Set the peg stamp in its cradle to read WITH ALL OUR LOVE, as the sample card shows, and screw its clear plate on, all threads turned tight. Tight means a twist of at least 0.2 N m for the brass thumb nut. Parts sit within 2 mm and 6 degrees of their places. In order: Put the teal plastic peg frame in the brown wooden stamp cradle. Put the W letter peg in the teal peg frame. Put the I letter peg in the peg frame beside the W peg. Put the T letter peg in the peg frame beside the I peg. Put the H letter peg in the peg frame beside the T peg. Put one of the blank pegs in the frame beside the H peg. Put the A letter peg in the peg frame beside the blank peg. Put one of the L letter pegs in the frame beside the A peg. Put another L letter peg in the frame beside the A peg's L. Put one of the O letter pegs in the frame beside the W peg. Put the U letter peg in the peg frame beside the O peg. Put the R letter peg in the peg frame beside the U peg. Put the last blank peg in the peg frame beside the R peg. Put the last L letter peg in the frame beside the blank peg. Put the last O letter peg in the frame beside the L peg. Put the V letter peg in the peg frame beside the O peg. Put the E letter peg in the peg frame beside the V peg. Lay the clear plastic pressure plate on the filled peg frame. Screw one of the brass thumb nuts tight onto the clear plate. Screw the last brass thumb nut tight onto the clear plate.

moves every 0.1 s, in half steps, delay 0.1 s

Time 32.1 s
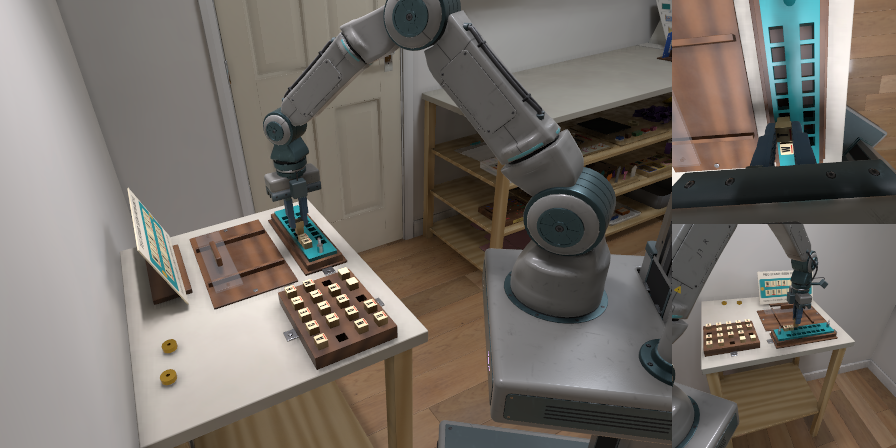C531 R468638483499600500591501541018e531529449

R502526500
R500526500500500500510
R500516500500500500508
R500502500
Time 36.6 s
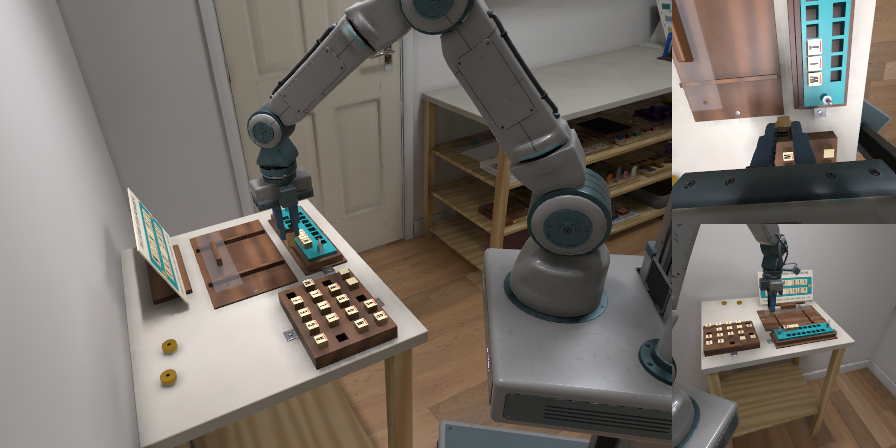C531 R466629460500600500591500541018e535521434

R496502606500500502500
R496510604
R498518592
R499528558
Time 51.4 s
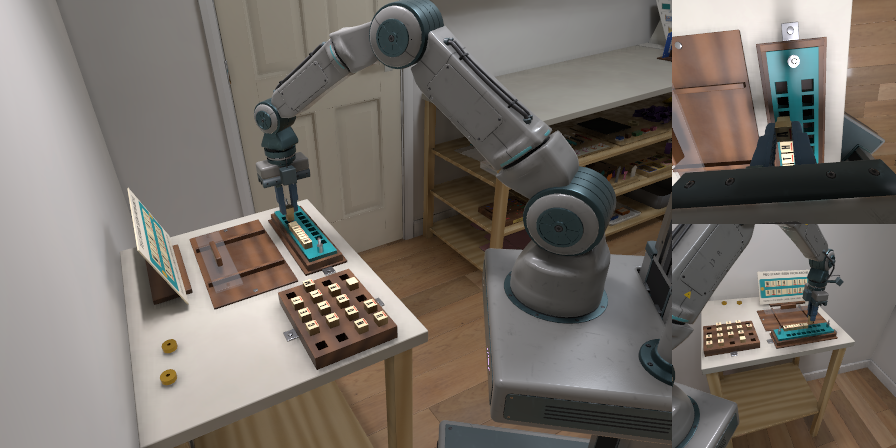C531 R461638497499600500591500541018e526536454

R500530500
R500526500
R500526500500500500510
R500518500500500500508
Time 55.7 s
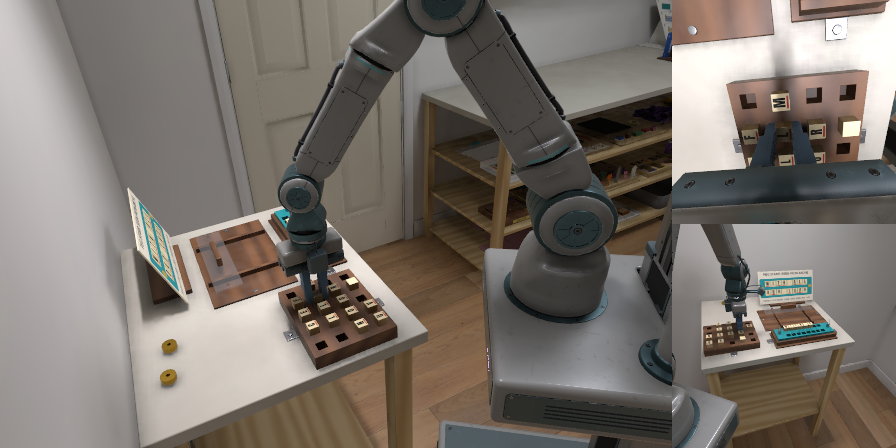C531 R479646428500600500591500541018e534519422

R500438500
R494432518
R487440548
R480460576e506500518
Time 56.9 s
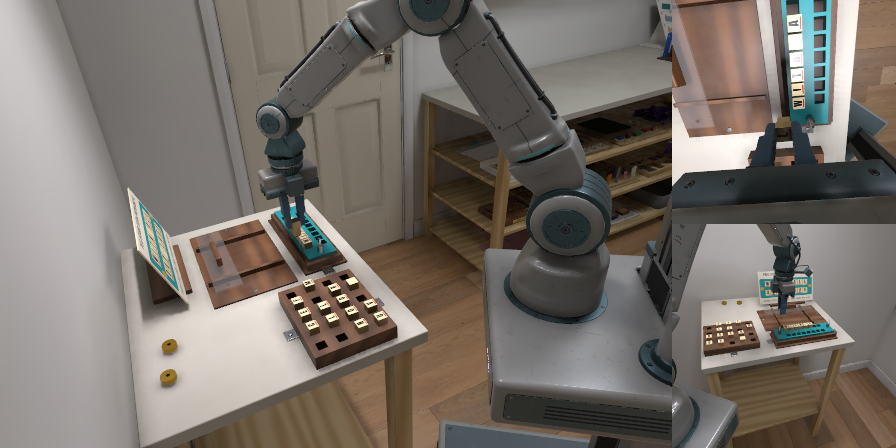C531 R467629470500600500591500541018e534523439

R472500601
R472506599
R474514595e467550547
R479524572
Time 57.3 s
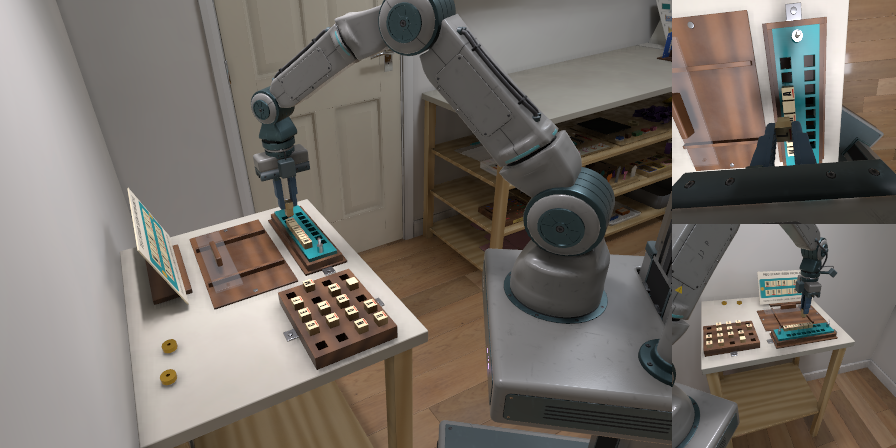C531 R462629492500600500591500541018e528532450

R489534538
R496530512
hold
hold
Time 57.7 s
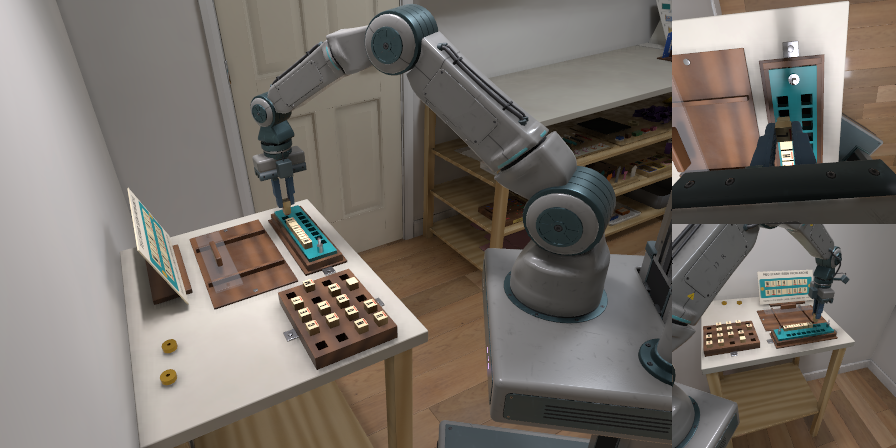C531 R459635502500600500591500541018e524539456

hold
hold
R500518500
R502534500
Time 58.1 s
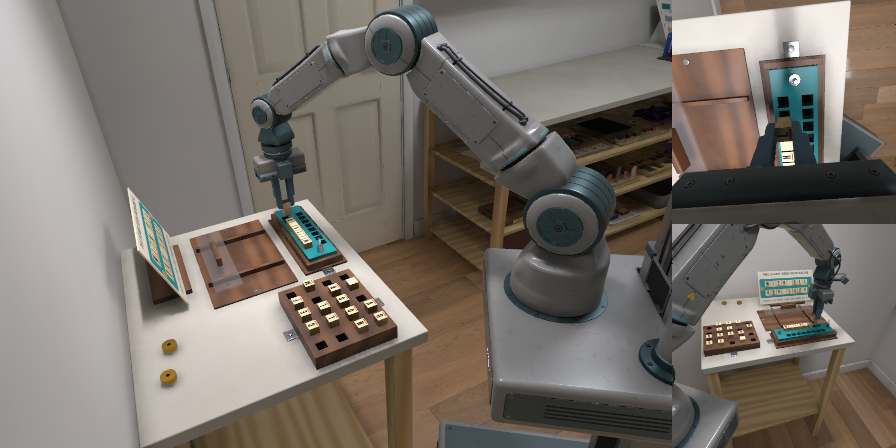C531 R459636502499600500591500541018e524539456

R502536500
R500528500
R500526498
R500526500500500500510
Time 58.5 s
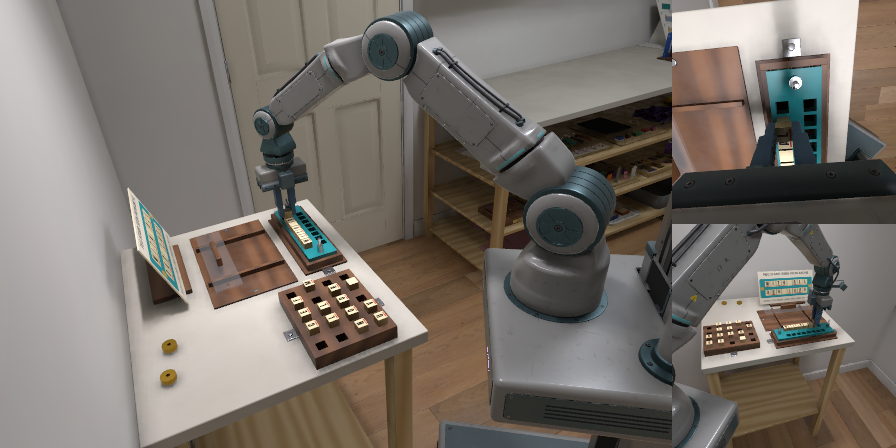C531 R459643502499600500591500541018e522542457

R500516500500500500508
R500502500
R500474500
R500452494
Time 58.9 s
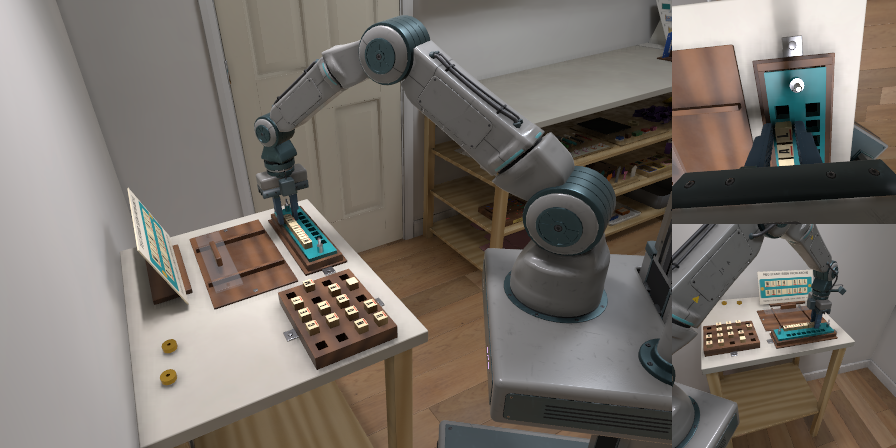C531 R459646502499600500591500541026e521543458

R509450470
R519460442
R524476419
R528492407
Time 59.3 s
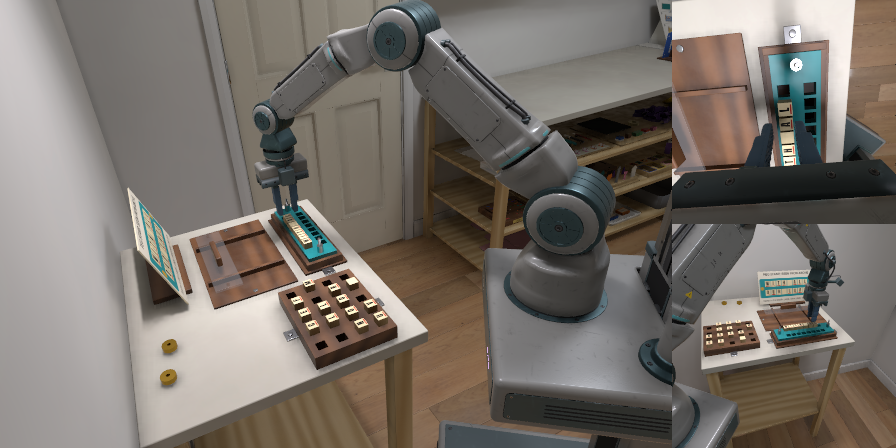C531 R461637496499600500591501541026e525536453

R530500401
R530500401e521462446
R530498401e521466446
R530500401
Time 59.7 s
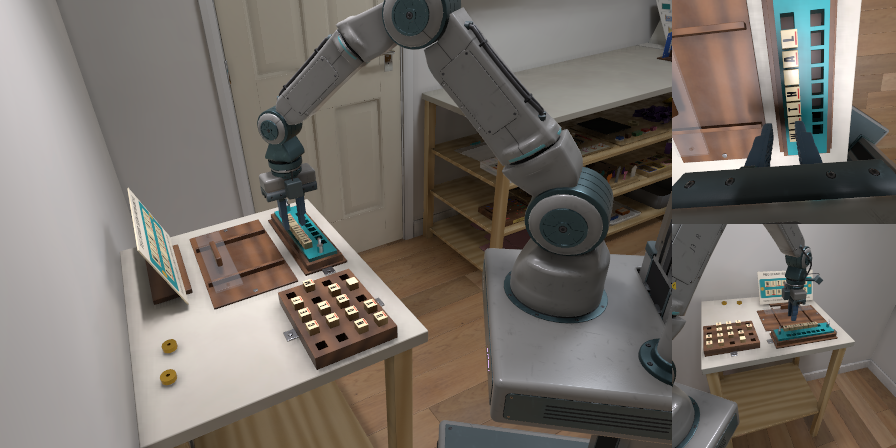C531 R467636475499600501591501541026e531526442

R530500401
R530498403
R530498403
R530500401
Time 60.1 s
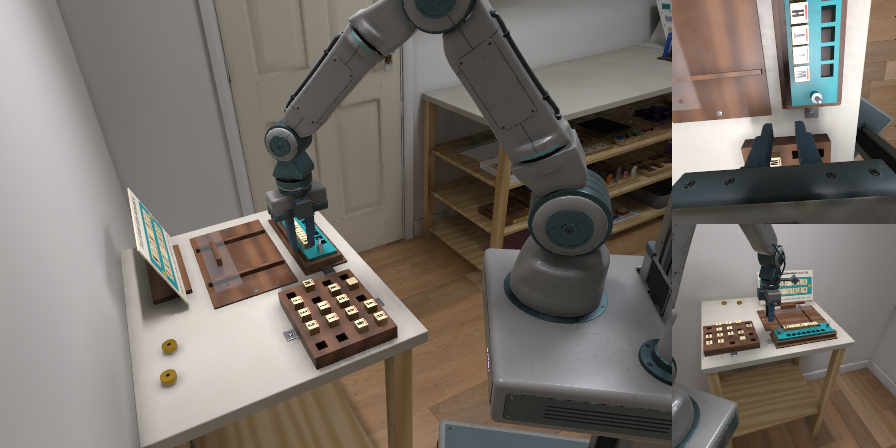C531 R473636454499600501591501541026e536520431

R528500401
R528500401500500498503
R528506405
R526512415
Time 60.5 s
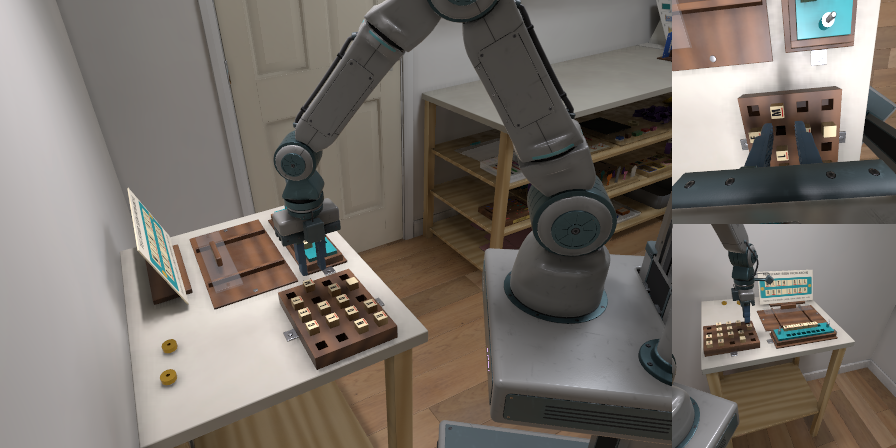C531 R479636432499600501591500541027e541516422

R519522444
R509530472
R502522492
hold
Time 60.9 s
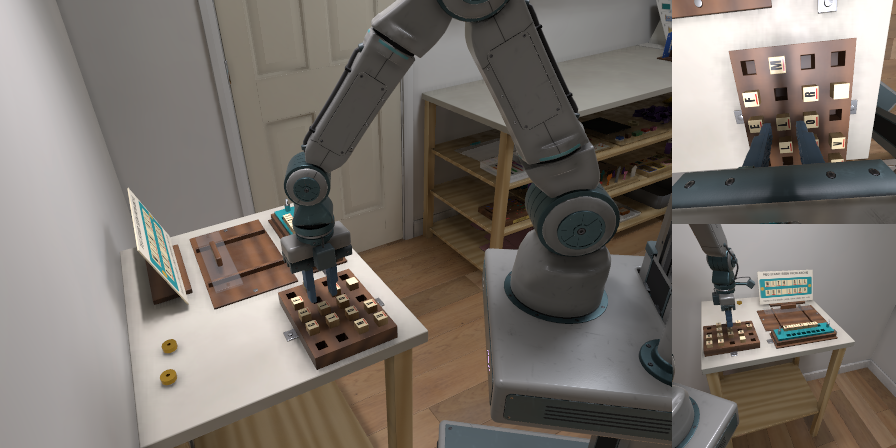C531 R483640419500600501591500541029e541515418

hold
hold
R500500500
R500508500
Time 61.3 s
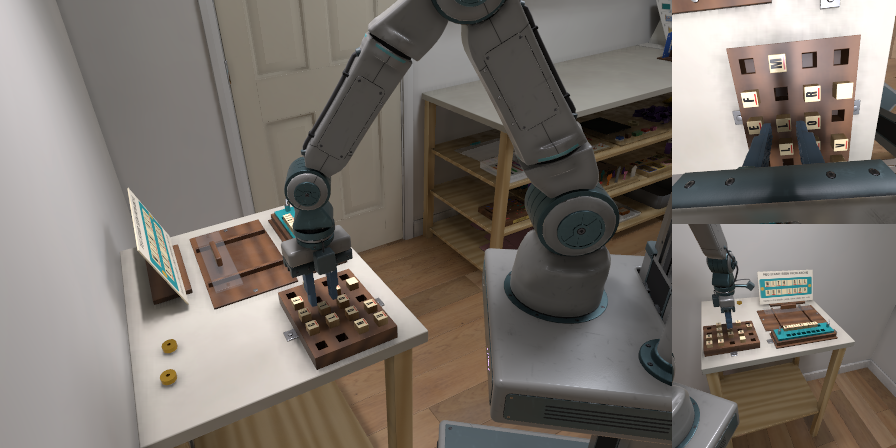C531 R483641419500600500591500541029e540516418

R500522500
R500530500
R500526500
R502516500
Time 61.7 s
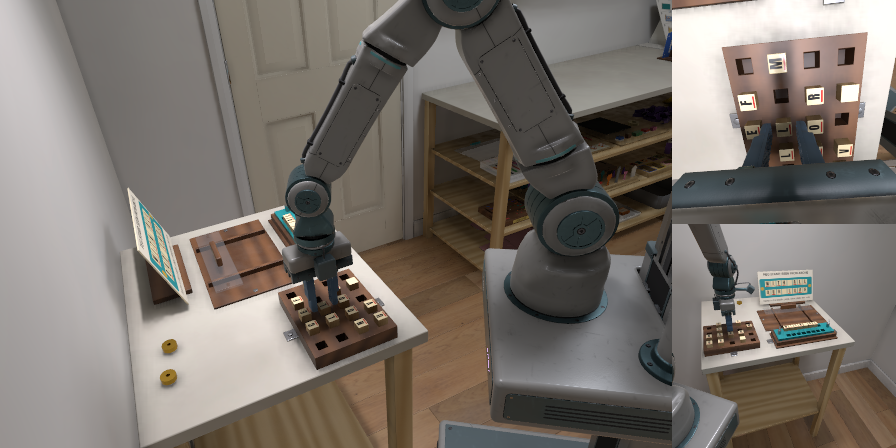C531 R482645419500600500591500541029e537517418

hold
hold
R500498500500500500471
hold
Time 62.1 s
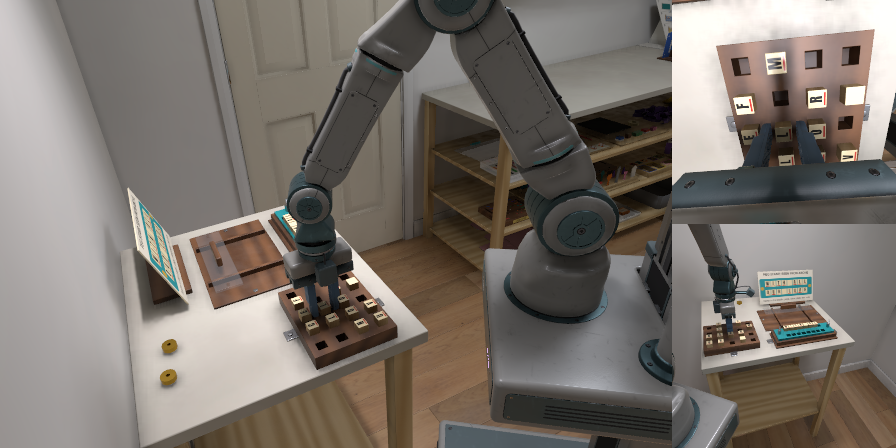C531 R483647419500600500591500541029e536518418

hold
hold
R500498500
R500484500
R500468500
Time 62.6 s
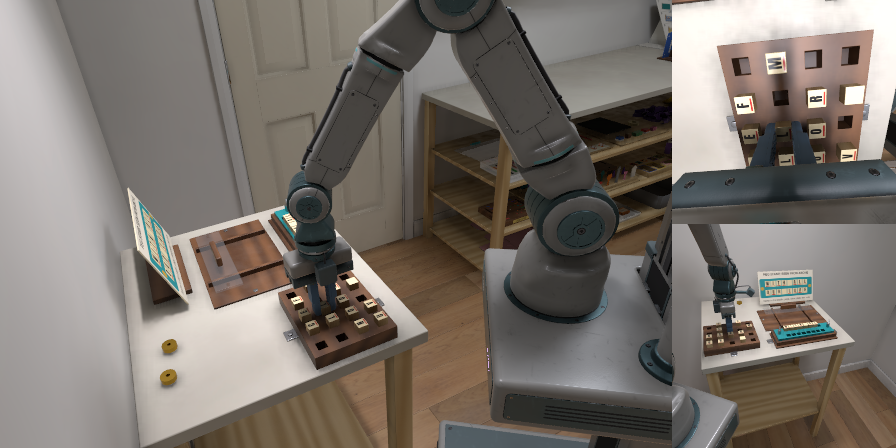C531 R483646419500600500591500541018e536518418

R500446500
R498430506
R489434534
R479450566e518492514
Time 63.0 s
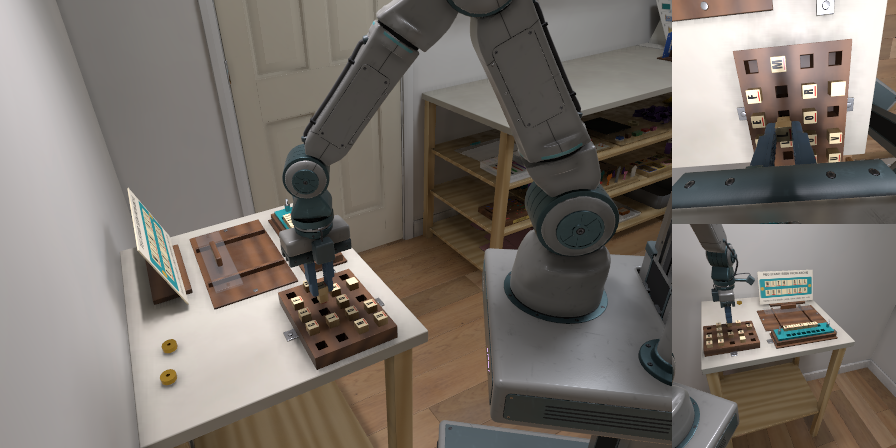C531 R482634420499600501591500541018e544514418

R472474591498500500500e494504524
R468490601
R468500605
R466502605
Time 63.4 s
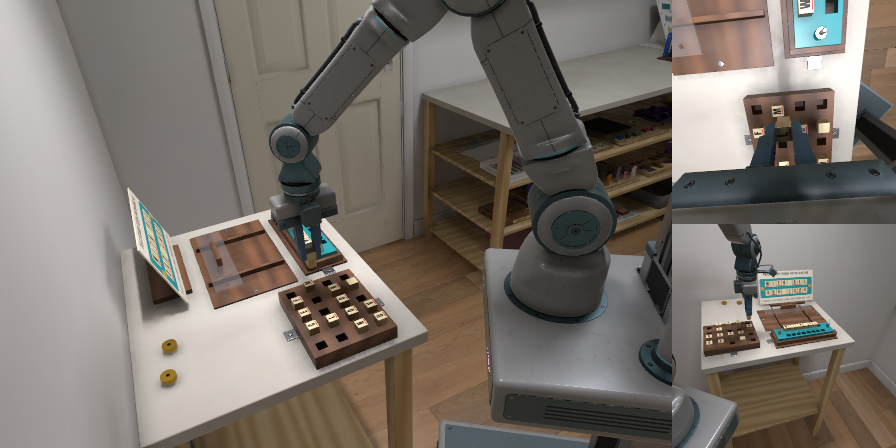C531 R476629440500600500591501541018e544514423

R468502605
R468500605
R468500605
R468500603
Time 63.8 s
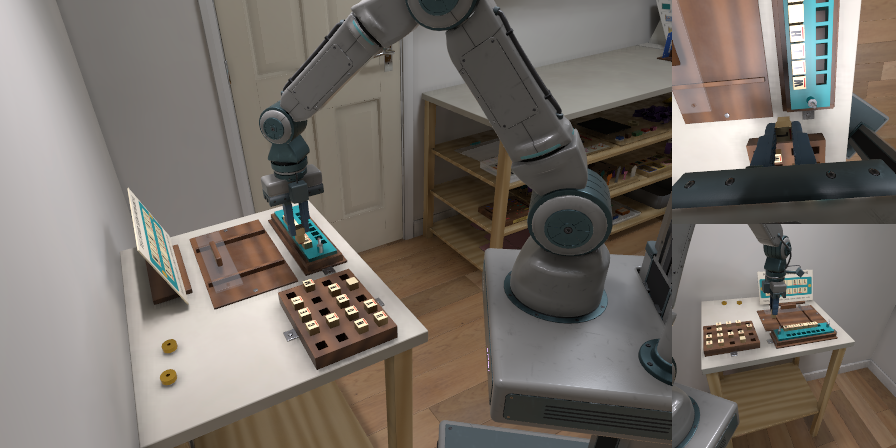C531 R471629460500600500591500541018e537519433

R468500603
R468500603
R468502605
R468502603e467550549
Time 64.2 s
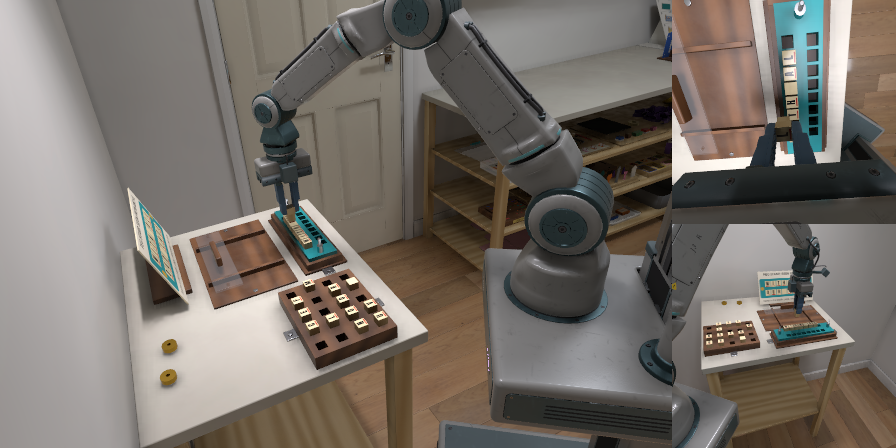C531 R463629485500600500591500541018e531527444

R468508599e467554549
R472516589e469558549
R483530560
R493536526
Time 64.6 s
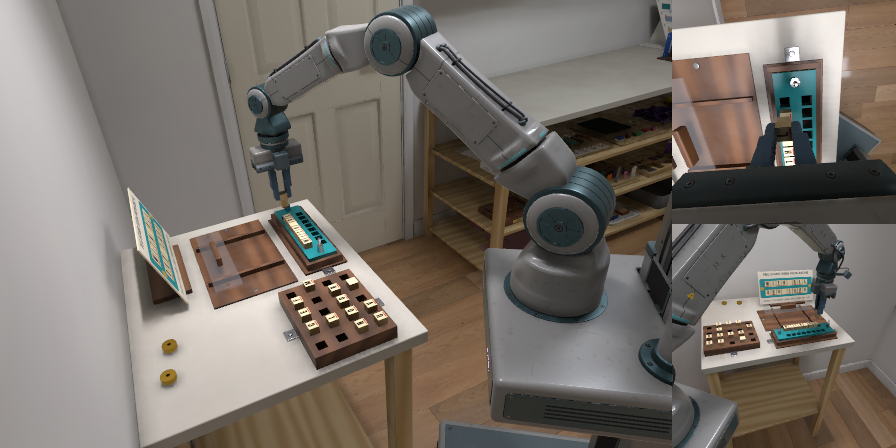C531 R458631504500600500591500541018e523539456

R496522504
R498508500
hold
hold
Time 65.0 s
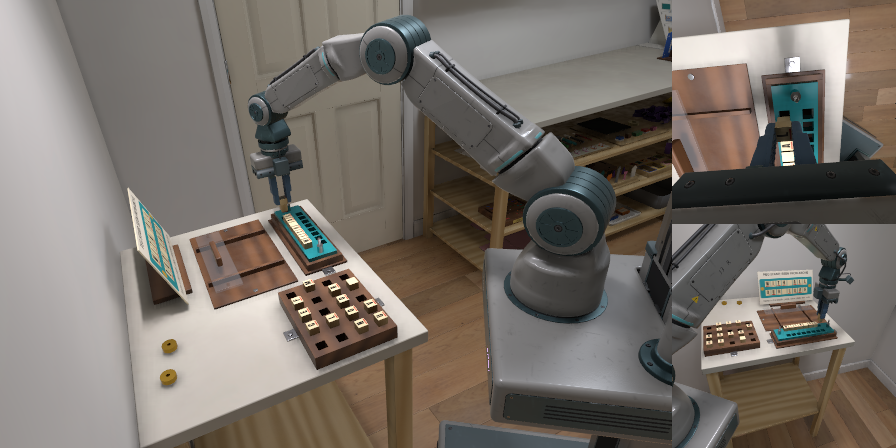C531 R457636507500600500591500541018e522543458

R502516498
R502532500
R500536500
R500530500
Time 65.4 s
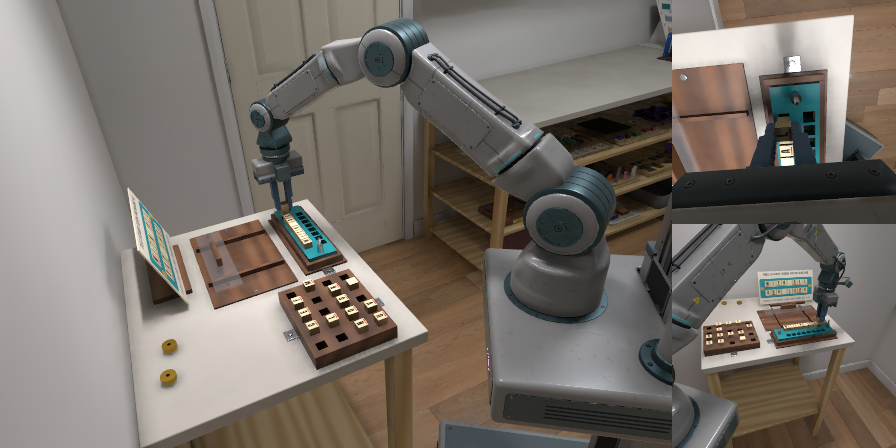C531 R457640507500600500591500541018e521545459

R500528498
R500526500500500500510
R500516500500500500508
hold
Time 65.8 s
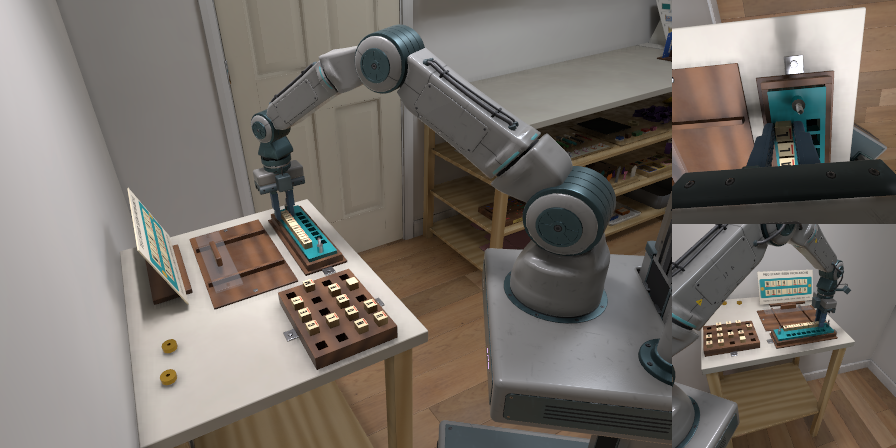C531 R457646507500600500591500541028e519547460

hold
R500496500
R500474500
R502450496
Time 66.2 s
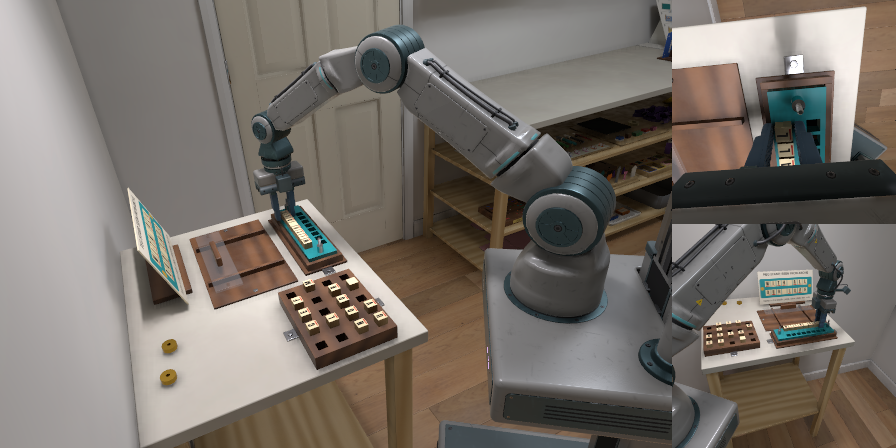C531 R457646507500600500591500541026e519547460

R513448470
R527462437
R536478415
R540492405
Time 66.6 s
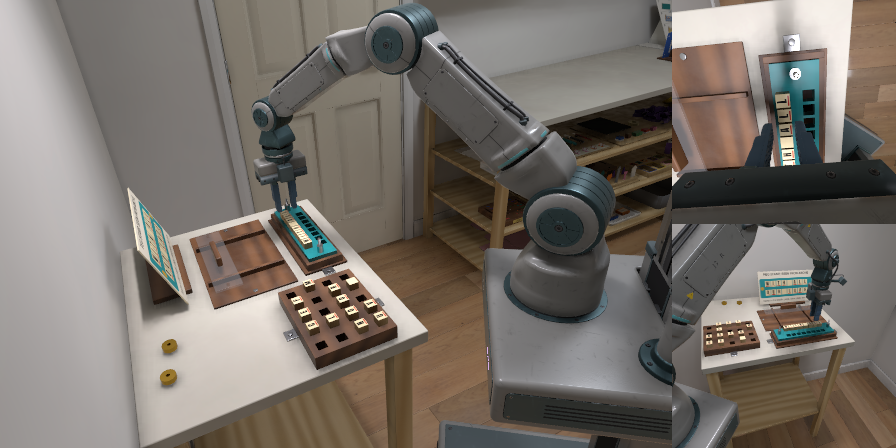C531 R460636498499600500591500541026e524539455

R542500403
R542500401e529452443
R542498401e529456443
R542498401e531462447
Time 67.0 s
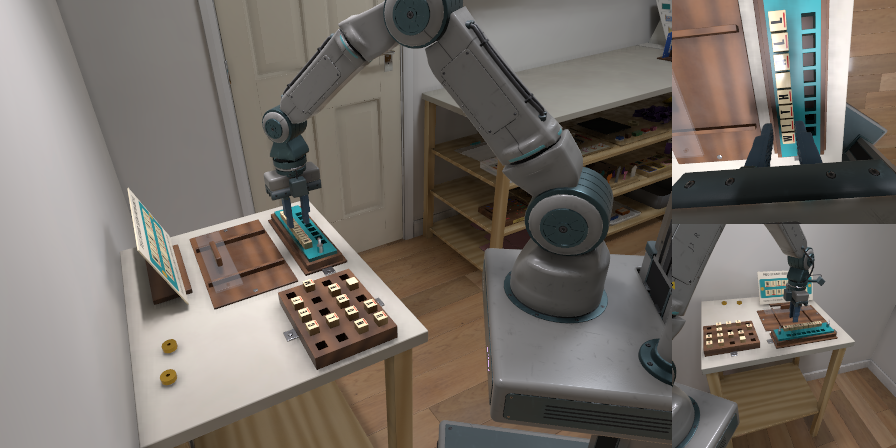C531 R469636477499600500591501541026e531527443

R542500403
R542500403
R542500403
R542500403
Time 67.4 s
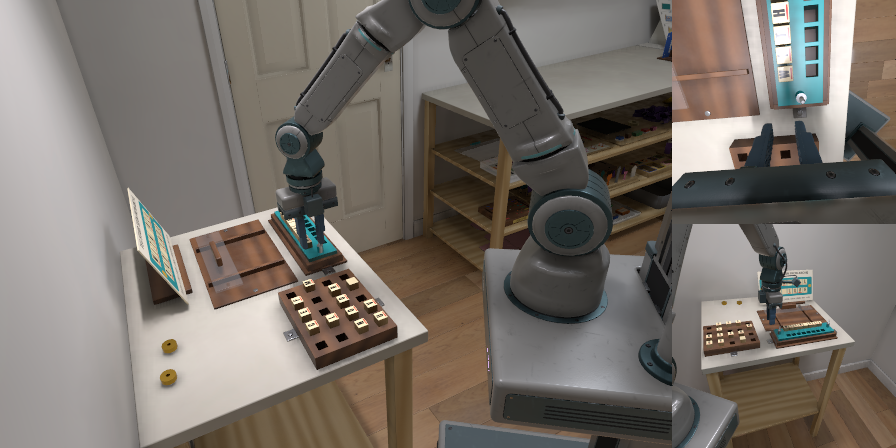C531 R478636455499600500591501541026e538519432

R542498401
R542500401500500498503
R540504405
R538510413
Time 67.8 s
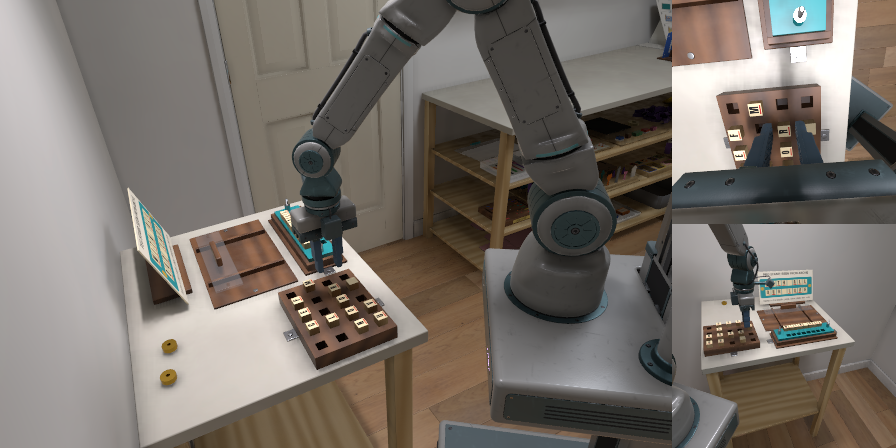C531 R487636434499600500591500541029e545514423

R525522441
R513530470
R504522490
hold
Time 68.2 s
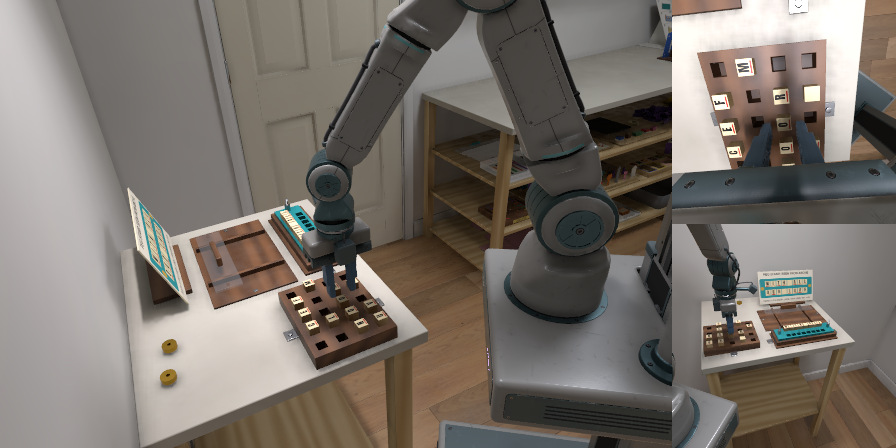C531 R491641423500600500591500541029e546513419

hold
R500500502
hold
hold
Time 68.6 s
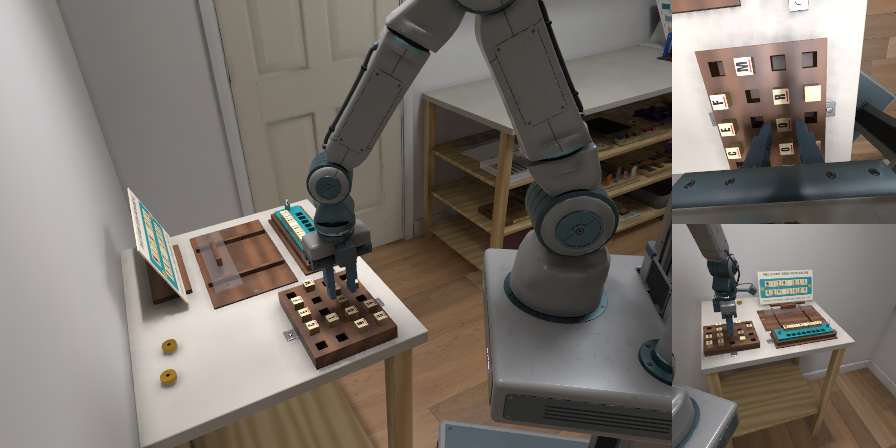C531 R491641423500600500591500541029e545513419

R500516500
R500530500
R500530500
R500520500
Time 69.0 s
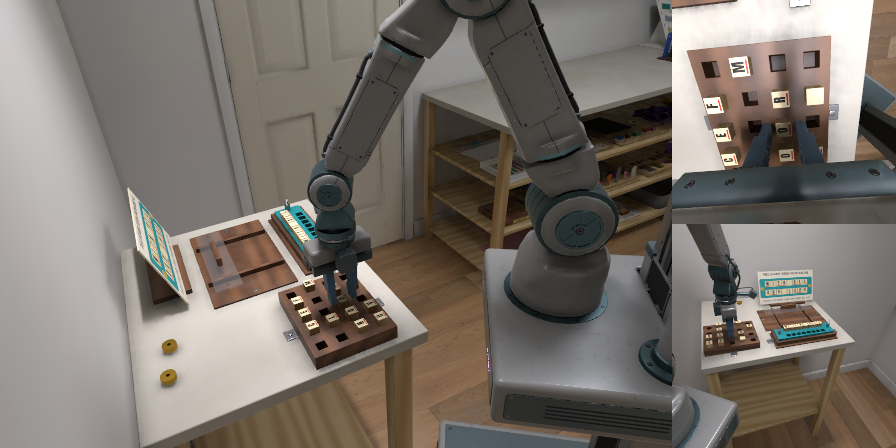C531 R491645423500600500591500541029e543514419

R500510500
hold
hold
R500500500500500500471
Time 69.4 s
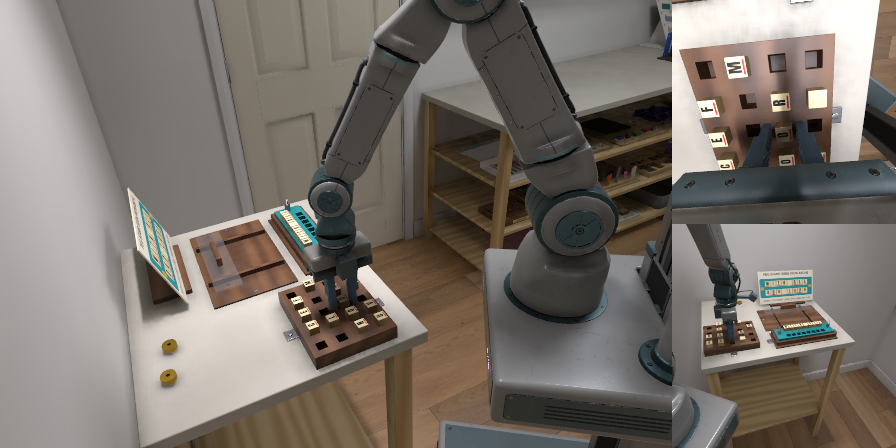C531 R491647423500600500591500541029e540516419

hold
hold
hold
R500492500
R500476500
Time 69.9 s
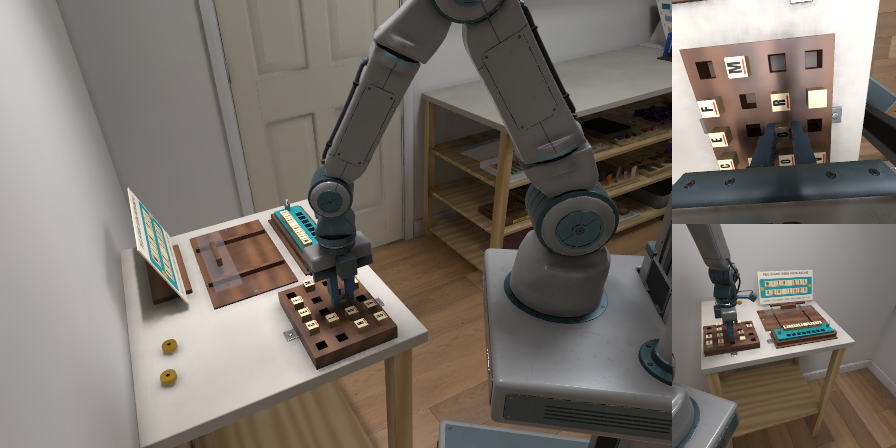C531 R491647423500600500591500541018e540516419

R500456500
R500438500
R496432518
R489440550
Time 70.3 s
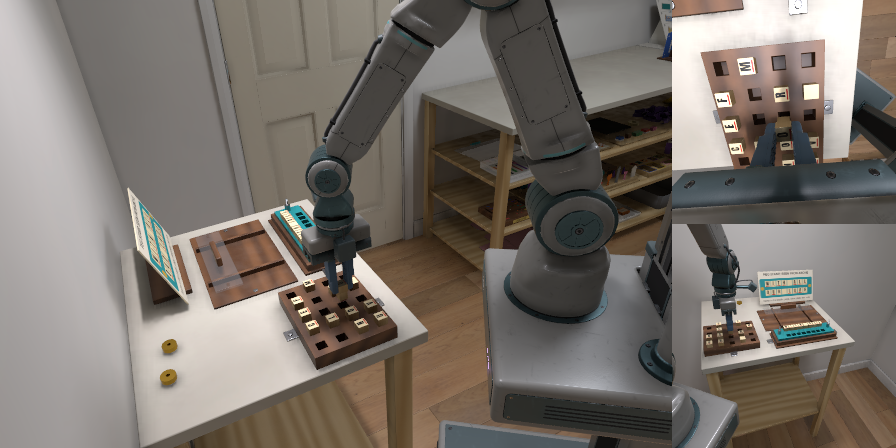C531 R491636423500600500591500541018e548512419

R482460578
R478482596
R478496602
R478502604500500502500e471514533
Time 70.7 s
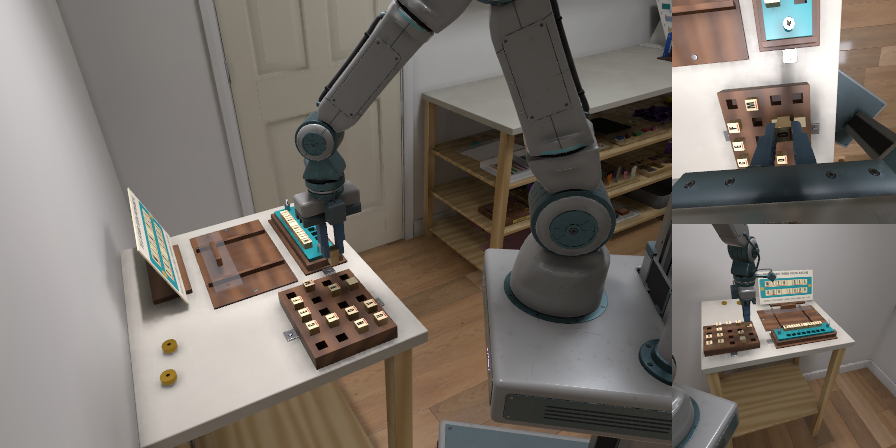C531 R488629438500600500591500541018e551511423

R476502605e469518533
R476500605
R478504602
R480514598
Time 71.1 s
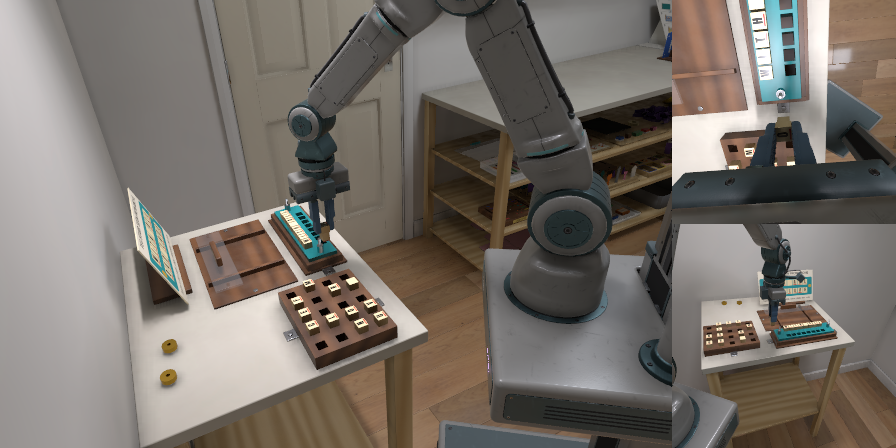C531 R483629463500600500591501541018e545515431

R484524574
R491534538
R498530512
R500514502
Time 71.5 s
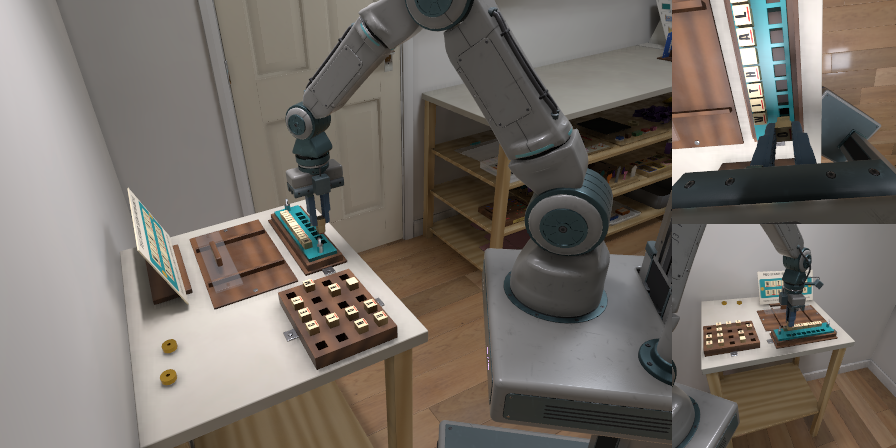C531 R480634476500600499591500541018e538521439

hold
hold
R500516500
R500532500
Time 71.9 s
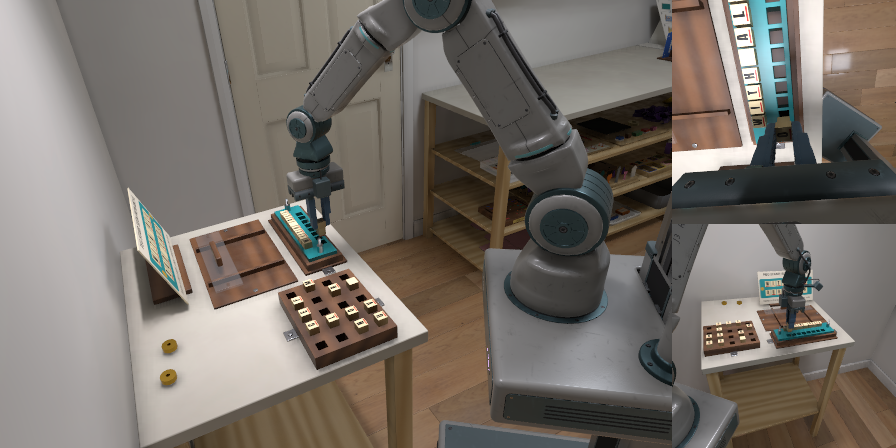C531 R480636477499600500591501541018e538521440

R500534500
R502528500
R502526500
R500526500500500500510
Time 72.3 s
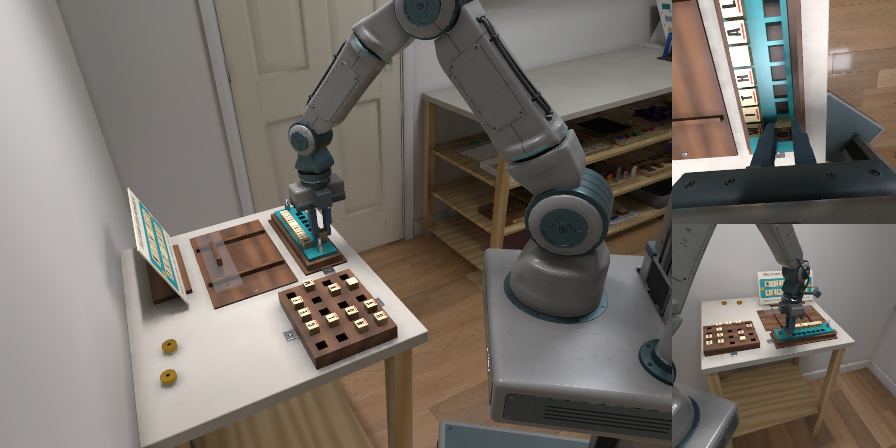C531 R481643477499600500591501541018e535524442

R500516500500500500508
hold
hold
R500494500
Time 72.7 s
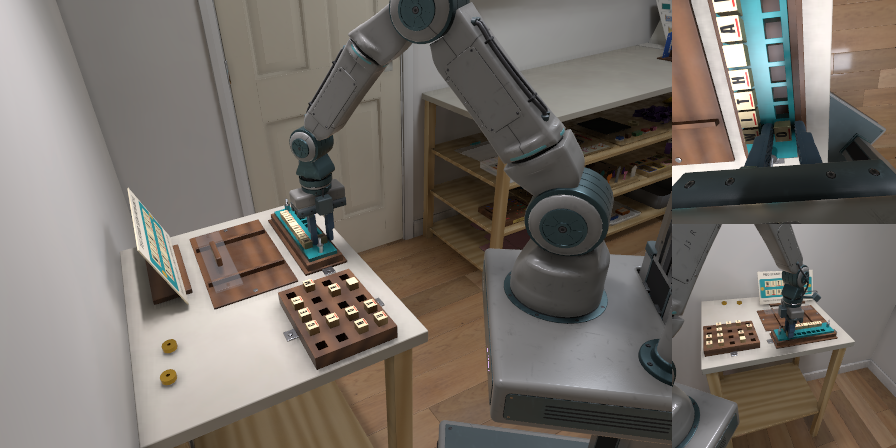C531 R481646477499600500591501541026e533525443

R498472500
R502448492
R515450462
R531466429
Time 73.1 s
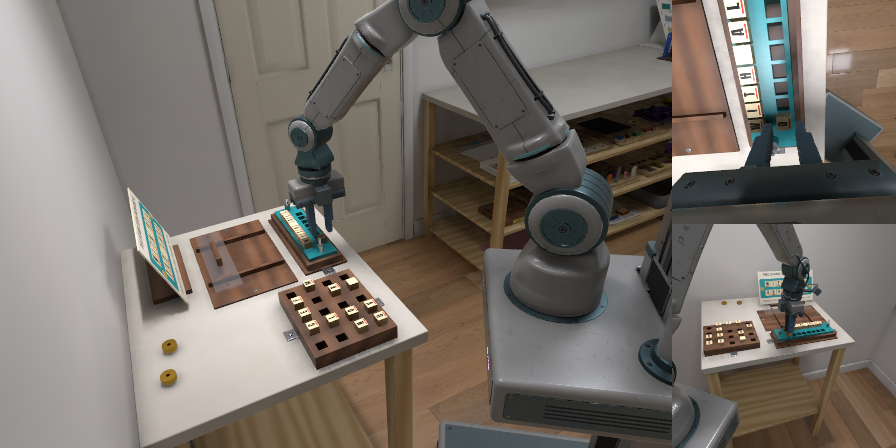C531 R481639475499600500591501541026e536523441

R538482409
R542494401
R544500397
R544500397
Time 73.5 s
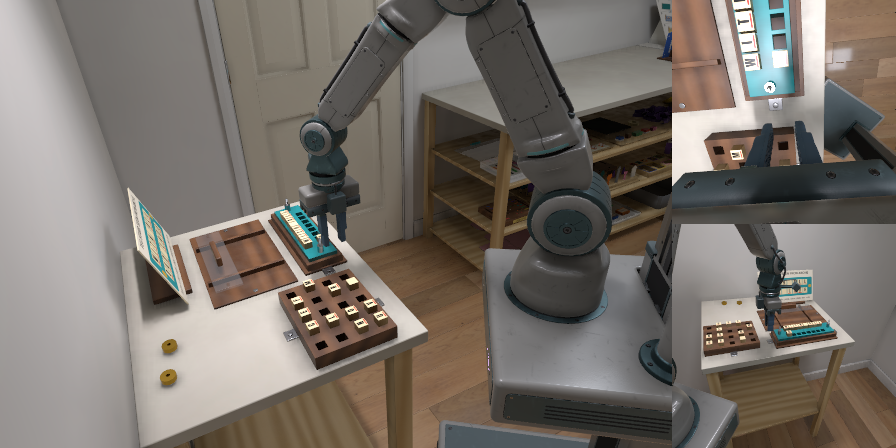C531 R488635458499600500591501541026e545515431

R546498397
R544500397
R544500397500500498500
R544500397500500498503
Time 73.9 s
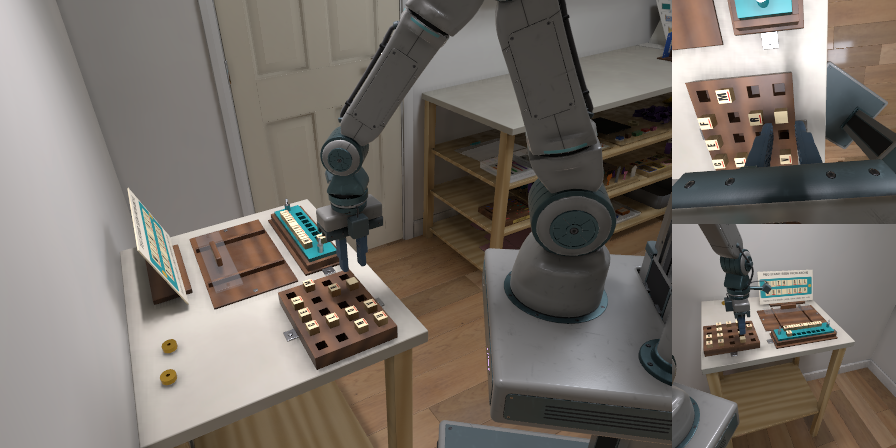C531 R498636433499600500591501541026e554510422

R542504399
R540512407
R527524437
R513532468
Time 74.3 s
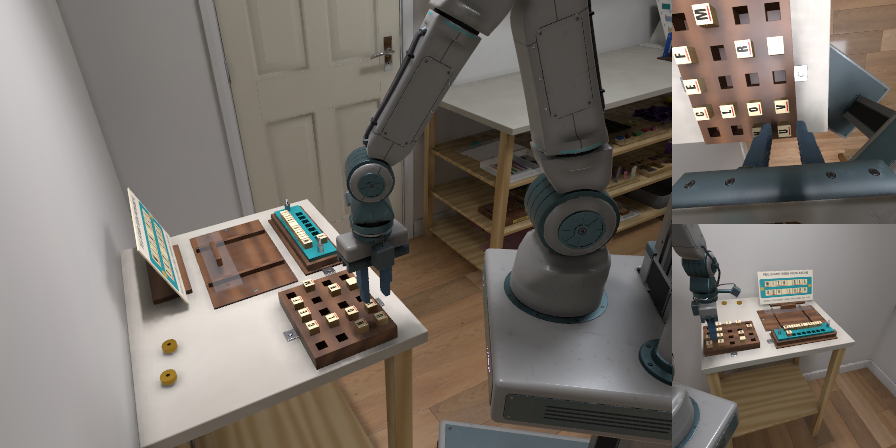C531 R507637412499600501591500541029e560508415

R504524490
R502508498
hold
hold
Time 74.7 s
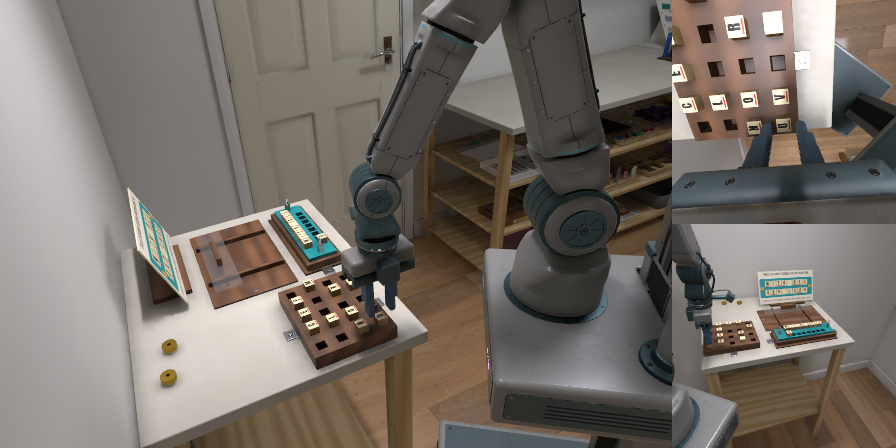C531 R508641409500600500591500541029e556509414

R498514500
R500528500
R500530500
R502520500
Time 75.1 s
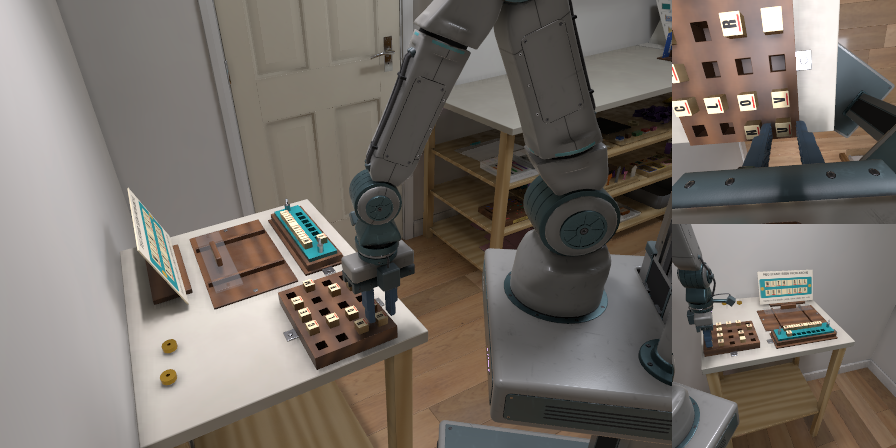C531 R508645409500600500591500541029e553510414

R502510500
hold
hold
R500500500500500500471
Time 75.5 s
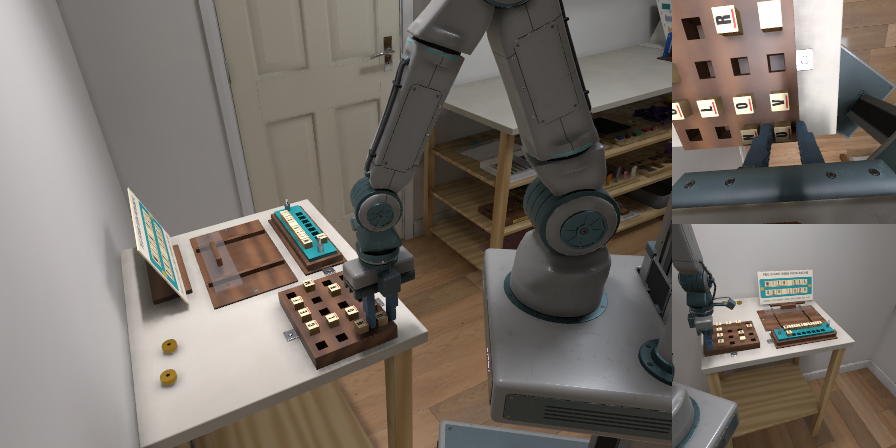C531 R508647409500600500591500541029e550511414

hold
hold
R500500500
R500498500
R500484500
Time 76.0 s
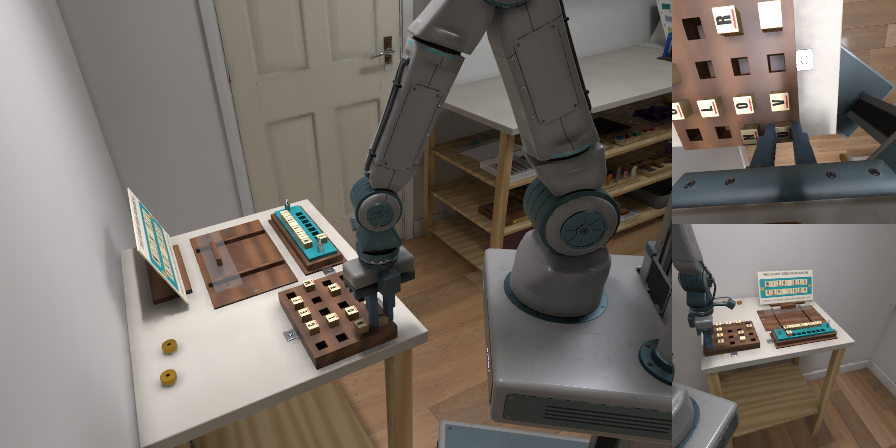C531 R508647409500600500591500541018e550511414

R500468500
R500446500
R498432506
R487434530
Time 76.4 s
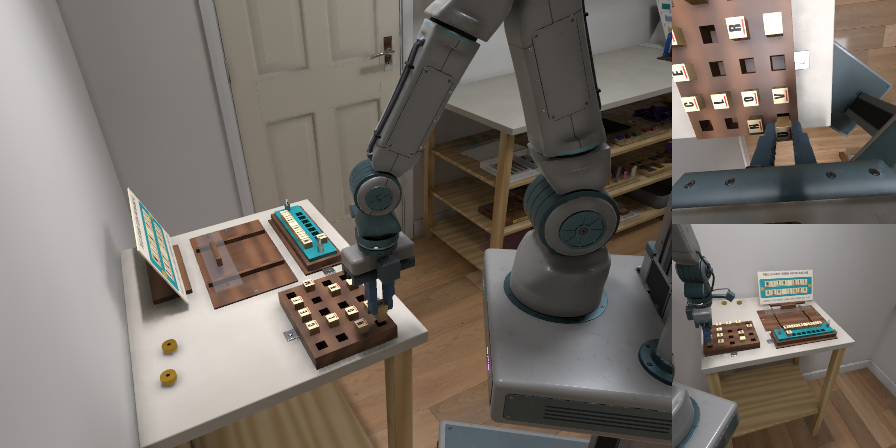C531 R508638409499600500591501541018e557509414

R473448561
R462472583
R460490595
R458500597
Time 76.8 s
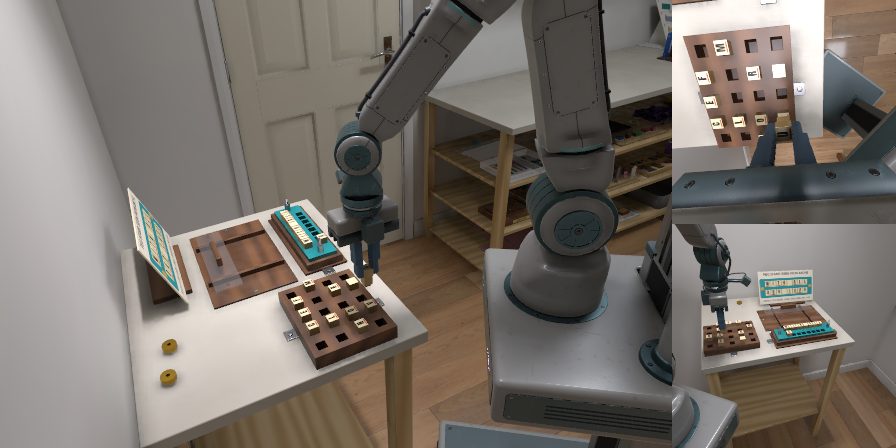C531 R502629423500600500591500541018e564507416

R456500599e456512523
R458500599
R458500597
R458502599500500502500
